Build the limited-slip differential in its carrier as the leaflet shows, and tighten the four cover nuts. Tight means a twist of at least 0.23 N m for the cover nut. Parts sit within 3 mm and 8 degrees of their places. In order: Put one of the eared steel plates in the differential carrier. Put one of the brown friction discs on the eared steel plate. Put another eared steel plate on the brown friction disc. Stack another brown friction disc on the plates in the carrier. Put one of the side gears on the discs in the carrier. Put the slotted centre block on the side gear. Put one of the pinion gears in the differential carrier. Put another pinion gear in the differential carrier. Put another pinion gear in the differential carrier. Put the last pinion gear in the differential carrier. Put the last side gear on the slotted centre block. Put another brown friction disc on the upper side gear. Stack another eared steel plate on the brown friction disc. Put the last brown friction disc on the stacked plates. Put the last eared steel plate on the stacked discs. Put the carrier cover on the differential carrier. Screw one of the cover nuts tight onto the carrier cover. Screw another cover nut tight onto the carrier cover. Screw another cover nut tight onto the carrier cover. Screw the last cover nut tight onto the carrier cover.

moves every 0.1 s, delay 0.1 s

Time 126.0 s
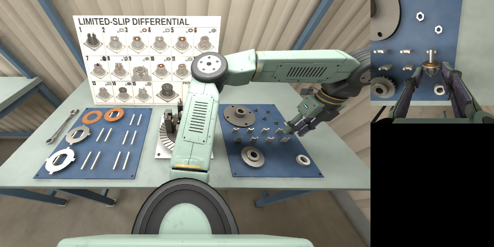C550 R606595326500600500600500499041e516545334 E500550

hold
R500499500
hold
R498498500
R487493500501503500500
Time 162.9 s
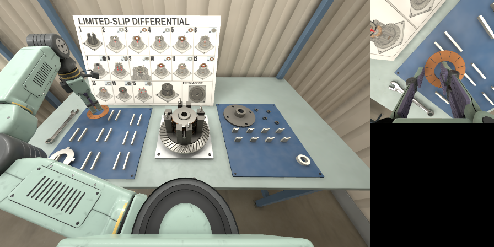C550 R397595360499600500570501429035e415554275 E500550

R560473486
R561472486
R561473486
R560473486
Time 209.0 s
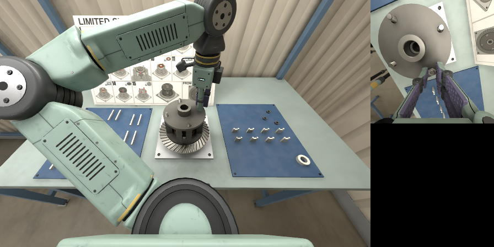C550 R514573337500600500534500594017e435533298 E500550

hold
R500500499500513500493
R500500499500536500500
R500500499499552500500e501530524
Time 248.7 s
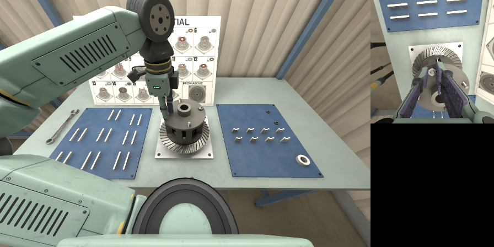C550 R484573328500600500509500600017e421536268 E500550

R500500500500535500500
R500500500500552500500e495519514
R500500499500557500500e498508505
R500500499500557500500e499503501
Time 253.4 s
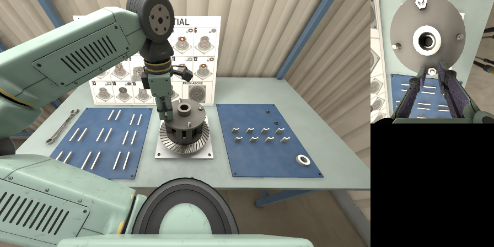C550 R484573328500600500511500401027e420537269 E500550

R500500500500444500500e499503502
R500500500500443500500e500501501
R500499500500442500500e499501501
R500500500500442500500e501498499
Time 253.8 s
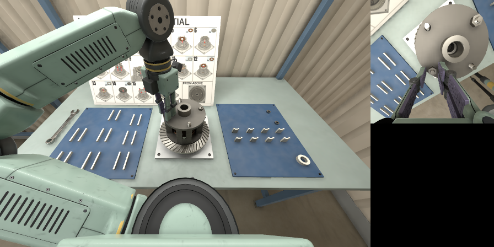C550 R484573328500600500586500449027e420537269 E500550

R500500500500443500500e500500500
R500500500500443501500e500499499
R500500500500443501500e500500500
R500500500500443500500e500502501
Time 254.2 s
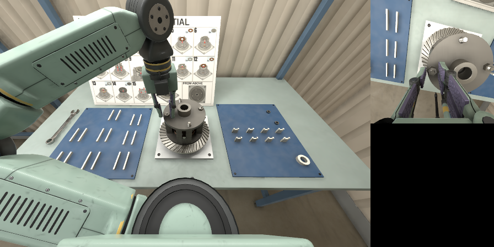C550 R484573328500600500595500530027e420537269 E500550

R500500500500443500500e499501500
R500500500500444500500e500499499
R500500500500454500500e500499500
R500500500500465500500e499502502
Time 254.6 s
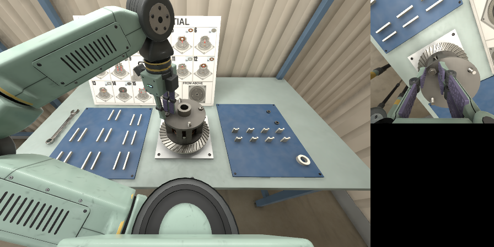C550 R484573328500600500542500591027e420537269 E500550

R500500500500481500500e499503502
R500500500500493500500
hold
hold
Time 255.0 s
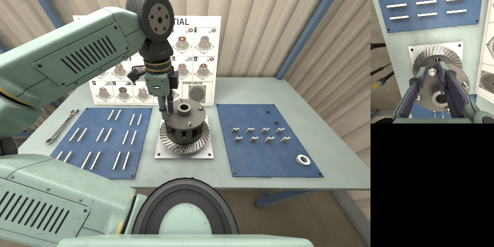C550 R484573328500600500510500600027e420538270 E500550

R500500500500500500485
hold
hold
hold
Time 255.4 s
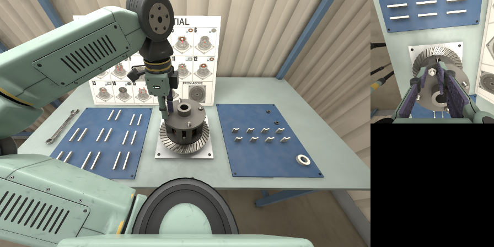C550 R484573328500600500510500600021e420538270 E500550

hold
hold
R500500500500504500493
R500500500500524500500
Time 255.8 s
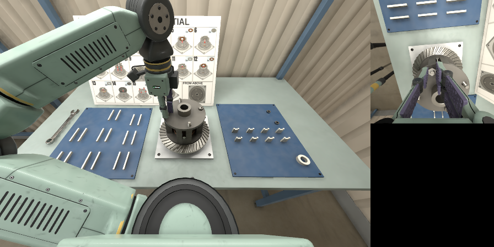C550 R484573328500600500510500600017e420538269 E500550

R500500500500545500500e496516513
R500500500500555500500e498508506
R500500499500557500500e500500500
R500500499500557500500e500499499
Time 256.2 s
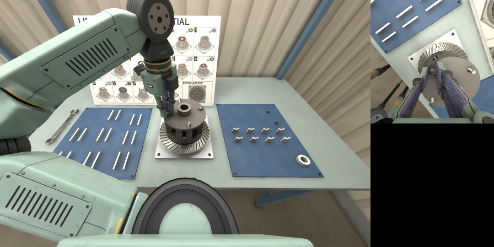C550 R484573329500600500560500580017e419542273 E500550

R500500499500557500504e499504502
R500500499500557500500e499505503
R500500499500557500500e500501500
R499500499500557500500e500498498
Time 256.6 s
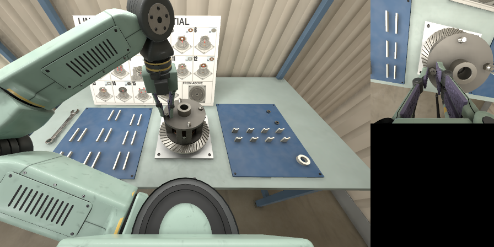C550 R484573329500600500600500508017e419543274 E500550

R499500499499556500500e500497497
R499500499499556501500e501497499
R499500499500558501500e500500500
R499500499500557500500e500501500
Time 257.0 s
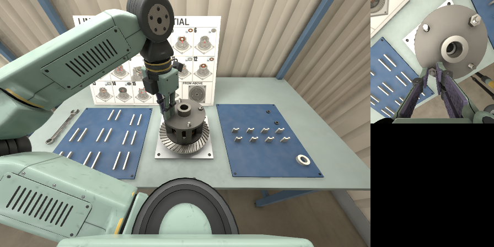C550 R484573329500600500572500431017e419542273 E500550

R499500499500558500500e500500499
R499500500500557501500e501498499
R498500500500557501500e501497499
R498500500500556501500e500501501
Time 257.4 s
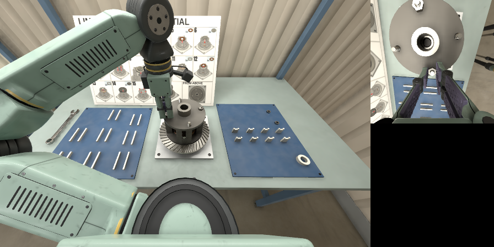C550 R484573328500600500496500400017e419542273 E500550

R498500500500556501500e500502502
R499500500500556501500e500501502
R499500500500557501500e500499500
R499500501500558501500e501497499
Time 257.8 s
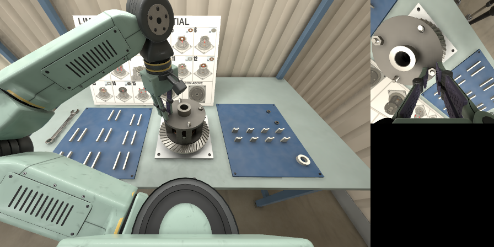C550 R484573328500600500424500435017e419543274 E500550

R499500501500558501500e501497498
R499500501500558500500e500501501
R499500501500555500500e499506505
R499500501500546500500
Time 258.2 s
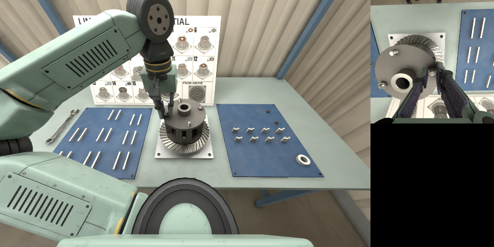C550 R484573328500600500401500514017e419543274 E500550

R499500501500533500510e498514512
R500500501500517500500
R500500500
hold
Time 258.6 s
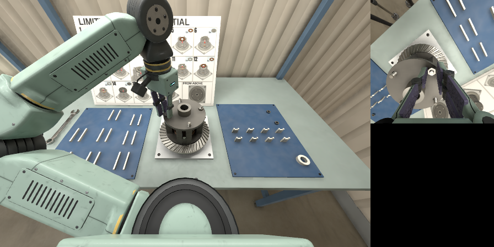C550 R484574329500600500420501560025e418548277 E500550

hold
hold
R500500500500478500500
R500500500500455500500e505473478
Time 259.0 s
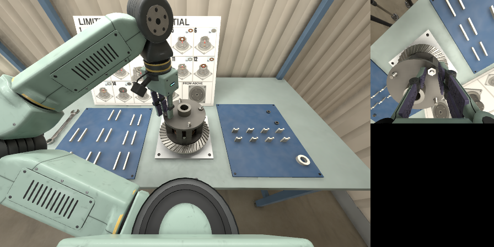C550 R484574328500600500418500558027e418548277 E500550

R500500499500446501500
R500500500501445500500e505480483
R500500500501445500500e501496496
R500500500500445500500e499502501
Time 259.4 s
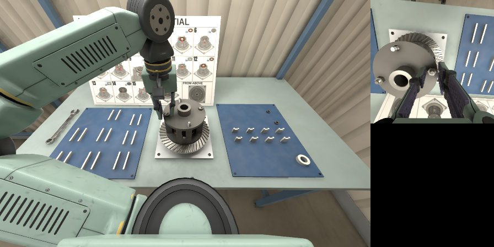C550 R484573328500600500401500483027e420537269 E500550

R500500500500445500500e500500500
R500500500500444500500e499500499
R500500500500445500500e499500499
R500500501500446500500e499501500
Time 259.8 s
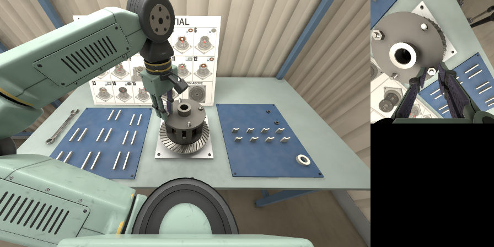C550 R484574328500600500445500417027e420537269 E500550

R500500500501446500500e499503501
R500500500501445500500e499503501
R500500500500445500500e500498498
R500500500500444500500e500499499
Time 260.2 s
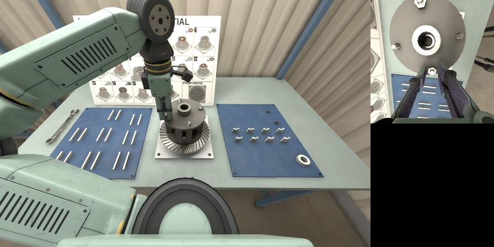C550 R484573328500600500520500402027e420538270 E500550

R500500500500444500500e500500500
R500501500500446500500e499501500
R500500500500446500500e499500499
R500500500500446500500e499502501
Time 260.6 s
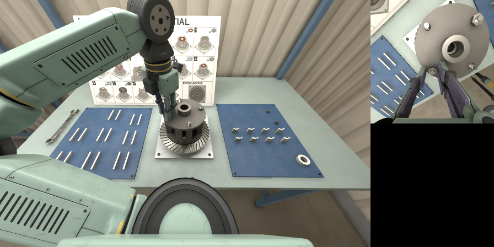C550 R484574328500600500580500440027e420537269 E500550

R499500503500445500500e500500501
R499500505500446500500e501498501
R499500503500454500500e500501502
R499500501501466500500e499503502
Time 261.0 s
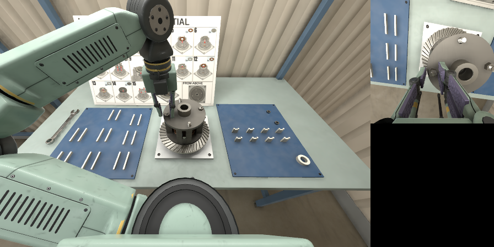C550 R483574330500600500597500524027e420537270 E500550

R499500500501482500500
hold
hold
hold
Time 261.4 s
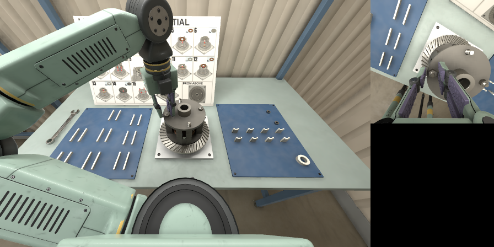C550 R483574330500600500589500545027e420538270 E500550

R500500500500500500482
hold
hold
hold
hold
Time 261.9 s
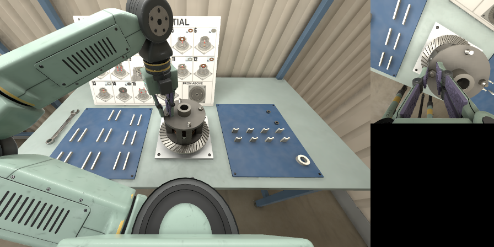C550 R483574330500600501589500546017e420538270 E500550

hold
hold
hold
R500500500499513500500
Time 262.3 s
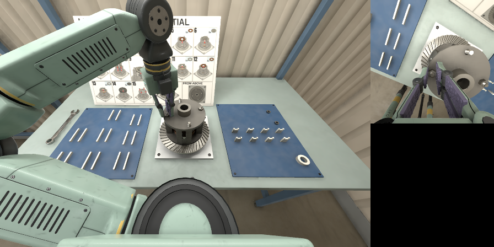C550 R483574330500600501589500546016e420538270 E500550

R501500500499535500500
R502500500500552500500e497517515
R502500499500556500500e500505505
R502500499500557500500e501498499
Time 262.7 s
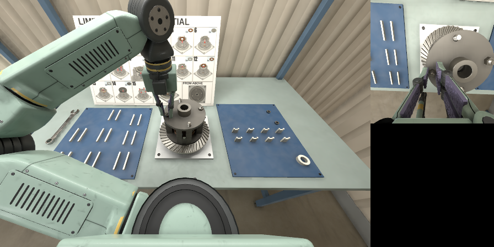C550 R484574330500600500600500493016e419543274 E500550

R502500498500558500500e501496498
R501500498500558500500e500501502
R501500498500558501500e499503503
R500500497500558501500e500501501
